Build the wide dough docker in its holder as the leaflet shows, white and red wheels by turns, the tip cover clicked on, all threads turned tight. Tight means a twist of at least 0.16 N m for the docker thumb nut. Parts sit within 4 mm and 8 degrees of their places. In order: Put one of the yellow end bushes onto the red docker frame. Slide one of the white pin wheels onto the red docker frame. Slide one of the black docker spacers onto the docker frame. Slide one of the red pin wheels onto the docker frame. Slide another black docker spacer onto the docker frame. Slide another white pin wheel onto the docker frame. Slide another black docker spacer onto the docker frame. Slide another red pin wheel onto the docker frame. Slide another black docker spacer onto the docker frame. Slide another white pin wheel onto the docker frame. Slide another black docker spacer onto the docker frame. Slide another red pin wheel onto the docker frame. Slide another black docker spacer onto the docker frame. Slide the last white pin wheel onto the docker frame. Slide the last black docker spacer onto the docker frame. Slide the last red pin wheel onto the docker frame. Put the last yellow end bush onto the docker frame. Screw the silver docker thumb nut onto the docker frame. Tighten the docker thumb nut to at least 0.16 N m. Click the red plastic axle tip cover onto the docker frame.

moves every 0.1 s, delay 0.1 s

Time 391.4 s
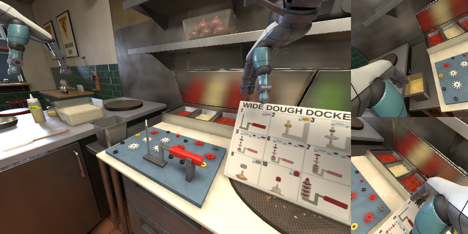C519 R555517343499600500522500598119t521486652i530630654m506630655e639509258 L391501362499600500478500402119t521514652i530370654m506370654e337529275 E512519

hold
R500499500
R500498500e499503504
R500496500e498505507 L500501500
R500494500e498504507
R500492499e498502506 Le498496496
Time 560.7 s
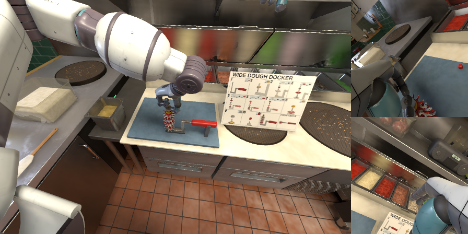C548 R566512366499600500525500597119t521486652i530630654m506630655e633527285 L490606355499600500580501440012t525465633i527421635m509445579e407511342 E514548

hold
hold
hold
L499500500500505500500
L499500500500511500500
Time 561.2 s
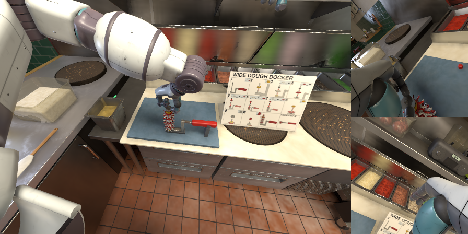C548 R566512366499600500525500597119t521486652i530630654m506630655e633527285 L490606355500600500580500440012t525465633i527421635m509445579e407511342 E514548

L500500500500520500500
L500501499500530499500
L499500499501542499500t501492498e459499482
L499500499501552499500e445499473
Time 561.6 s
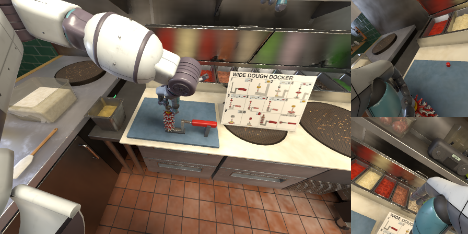C548 R566512366499600500525500597119t521486652i530630654m506630655e633527285 L490606355499600500560500420012t525465633i527421635m509445579e400511339 E514548

L499500500500555499500
L499500500500555498500e437511463
L499500501501551498500
L500500501501547498500e455511468
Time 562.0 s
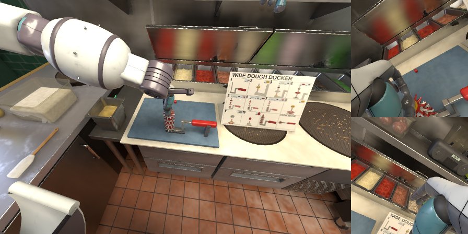C548 R566513367499600500525500597119t521486652i530630654m506630655e633527285 L490607356498600499488499401012t525465633i527421635m509445579e378513328 E514548

L500500502500542498500
L500500501499536498500e477500480
L500500501499531498500e490490487
L500500501499529498500
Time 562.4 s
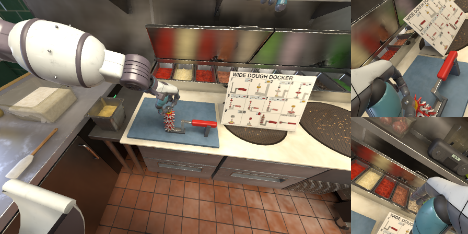C548 R566512366499600500525500597119t521486652i530630654m506630655e633527285 L490606355498600500432499427012t526465633i527421635m509445579e365515318 E514548

L500500501499527498500e499489495
L500500502499526498500e498497498
L500499503500525499500e495515501
L500499502500524499500e495528504
